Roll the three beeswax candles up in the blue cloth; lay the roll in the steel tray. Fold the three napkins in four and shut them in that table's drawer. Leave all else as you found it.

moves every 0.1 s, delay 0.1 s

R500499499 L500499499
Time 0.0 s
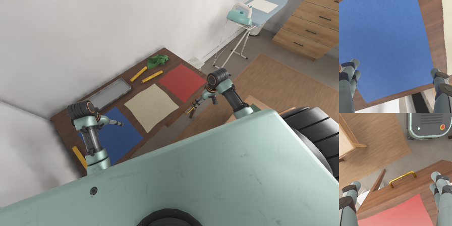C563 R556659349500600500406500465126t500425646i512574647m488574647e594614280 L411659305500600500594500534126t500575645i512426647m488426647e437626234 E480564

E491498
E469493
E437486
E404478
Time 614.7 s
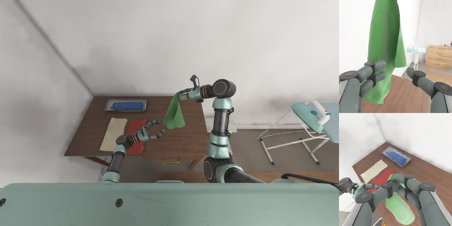C554 R512610358432560542563520575000t500497645i512507648m488506646e547624270 L486657337591498542542501409037t500528645i512474646m488474646e434631238 E500555

L504502503500503500500
L503503503499503501500
L502503503499503501500
L502503502500503501500
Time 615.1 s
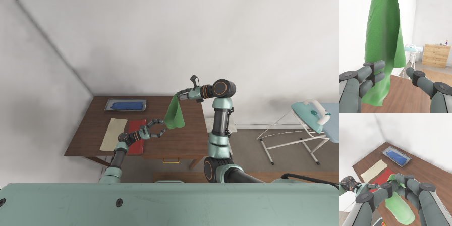C554 R512610358432560542563520575000t500497645i512507648m488506646e547624270 L488658338592499538538500408038t500528645i512473646m488473646e434631242 E500555

L502502502
L502502503500502500500
L502502502500502500500
L501502501
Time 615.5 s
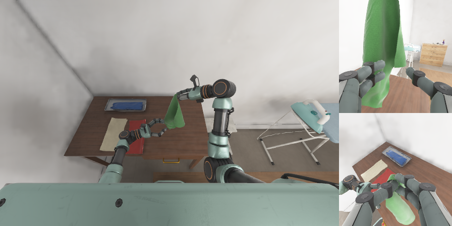C554 R512610358432560542563520575000t500497645i512507648m488506646e547624270 L489659340594500535535500406038t500528645i512473646m488473646e435631245 E500555

L500501500500501500500
hold
hold
hold
L503502501m500499500
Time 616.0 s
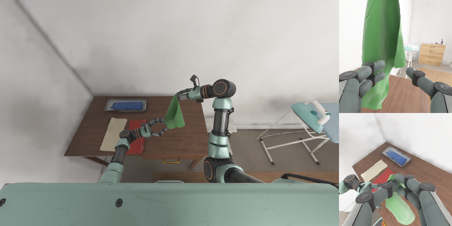C554 R512610358432560542563520575000t500497645i512507648m488506646e547624270 L490659340594500534534500406038t500528645i512473646m488473646e435630246 E500555

L508502502500501500500
L511501503500502500500
L512501504500502500500
L513501505500502500500
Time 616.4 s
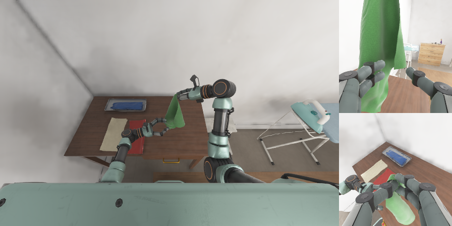C554 R512610358432560542563520575000t500497645i512507648m488506646e547624270 L494659341595500533533500405038t500528645i512473646m488473646e438630249 E500555

L513501504500502500500
L512501502500502500500
L511501501
L511501500500502500500
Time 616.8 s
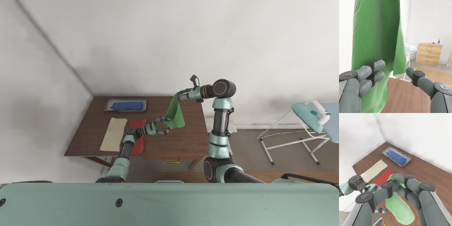C554 R512610358432560542563520575000t500497645i512507648m488506646e547624270 L500659343595500530530500405038t500528645i512473646m488473646e442630252 E500555

L510501499
L510501499500502500500
L510501499
L510501499500501500500
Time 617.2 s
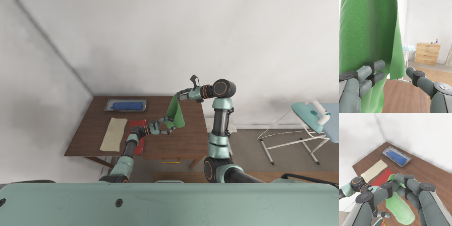C554 R512610358432560542563520575000t500497645i512507648m488506646e547624270 L505659343596500527527500404038t500528645i512473646m488473646e445629254 E500555

L509501499500502500500
L509501499
L508501499500501500500
L507501499
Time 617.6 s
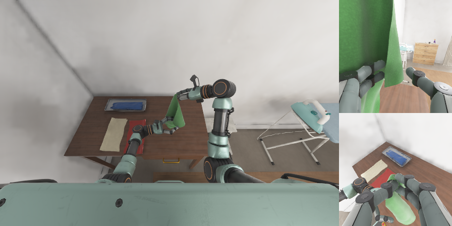C554 R512610358432560542563520575000t500497645i512507648m488506646e547624270 L509659343597500525525500403038t500528645i512473646m488473646e448629255 E500555

L505501499500501500500
L502501499
hold
hold
